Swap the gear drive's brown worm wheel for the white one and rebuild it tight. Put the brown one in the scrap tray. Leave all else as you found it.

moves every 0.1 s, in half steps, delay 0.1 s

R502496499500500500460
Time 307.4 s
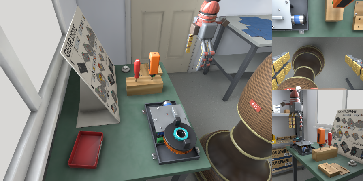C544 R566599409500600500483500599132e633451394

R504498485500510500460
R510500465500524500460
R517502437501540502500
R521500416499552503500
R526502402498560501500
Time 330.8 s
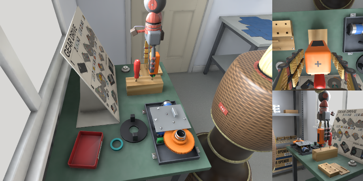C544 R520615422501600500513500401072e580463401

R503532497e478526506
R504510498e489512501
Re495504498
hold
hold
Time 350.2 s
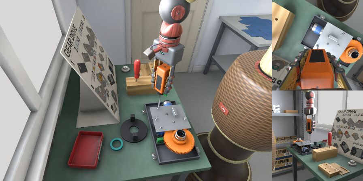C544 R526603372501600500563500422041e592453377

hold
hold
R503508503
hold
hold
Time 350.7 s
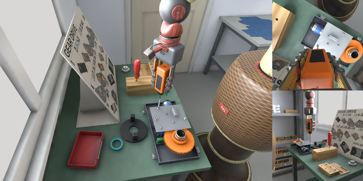C544 R526603372501600500563500422041e592453376

hold
R505508502
hold
hold
hold
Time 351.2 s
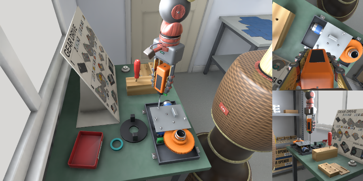C544 R526603372500600500563500422041e592453377

hold
hold
hold
hold
R503484503
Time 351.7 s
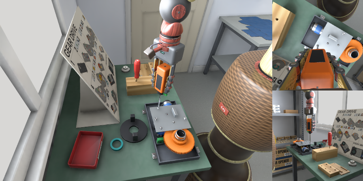C544 R526603372500600500563500422041e592453377

R504464505
R502452514501504502500
R504460529500508500500
R500478553500516500500
R497492574500524500500
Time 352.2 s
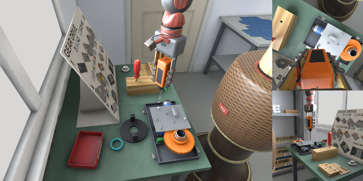C544 R527596375500600500561500420041e598450378

R495500595500530500500
R496500607500534500500
R497500614500536500500
R497500614503536501500
R497502609503534501500
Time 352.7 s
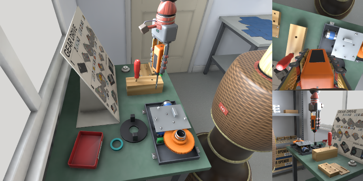C544 R525596399500600499538499407041e596451388

R497502598503530501500
R497508576502524499500
R499512551502518499500
R500508524
R502500505
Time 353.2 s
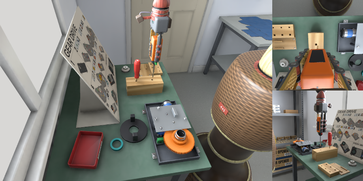C544 R524599421500600499514499401041e593454397

R502494499503500501500
hold
R502496499
hold
hold
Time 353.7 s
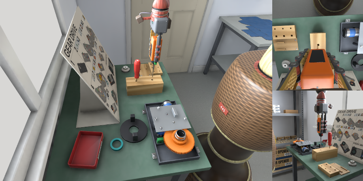C544 R524600422500600500513500401041e592454398

R503494497
R502494495
hold
hold
hold
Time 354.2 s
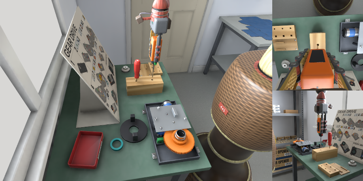C544 R524600422500600500513500401041e592454398

R504498498
R503504497
R503512497
R503516497
R504516498
R504514498
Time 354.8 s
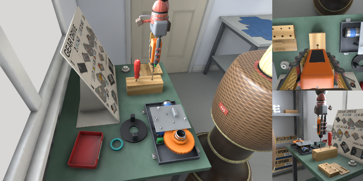C544 R524603421500600500513500401041e590456398

R502506499
hold
hold
hold
hold
R504514498
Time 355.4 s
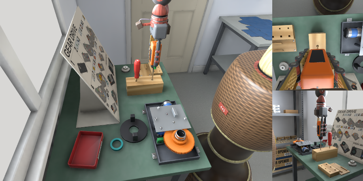C544 R524605421500600500513500401041e589457399

R504532498
R504548498
R502548499
R502540499
R504532498500500500513
